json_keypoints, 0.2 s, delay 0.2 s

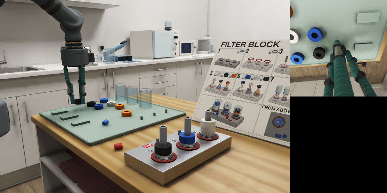R 454 189 49, 1 0 -100, -77 -64 -1, 33. Base. Camera 40 -688 267, 64 74 -22, 75 -66 -2
{"arm": {"points": [452.3, 189.6, 168.5, 474.0, 206.4, 48.7, 433.3, 172.2, 48.3]}, "base": [0.0, 0.0, 0.000]}

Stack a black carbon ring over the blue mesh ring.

{"arm": {"points": [453.8, 94.7, 190.9, 473.4, 110.1, 71.0, 435.6, 78.5, 70.9]}}
